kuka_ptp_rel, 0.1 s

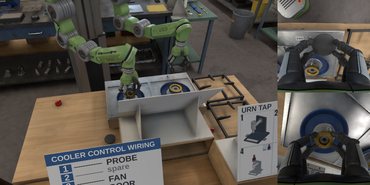R joints -14 -1 69 46 119 149 42, 530 -88 134, 0 1 -100, -1 100 1, 33, tips 18 -23 146, 18 26 146, -18 26 146, -18 -24 146. L joints 9 2 75 36 119 149 -10, 551 268 164, 0 -1 -100, 51 86 0, 49, tips 19 32 146, 18 -33 147, -18 -32 147, -18 35 146. Torso joints 711. Base. Camera 1208 -577 880, -58 47 -66, 64 77 -1

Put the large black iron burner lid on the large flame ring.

R: PTP_REL {A1 0.02, A2 -0.21, A3 -0.07, A4 0.24, A5 0.08, A6 -0.09, A7 0.06}
R: GRIP(19.0)
R: SET_thumb({thumb_x 1.4, thumb_y -14.1, thumb_z 5.0})
R: SET_index({index_x -2.0, index_y 21.0, index_z 8.0})
R: SET_middle({middle_x -2.0, middle_y 21.2, middle_z 8.0})
R: SET_ring({ring_x -2.0, ring_y -19.9, ring_z 8.0})
L: GRIP(34.5)
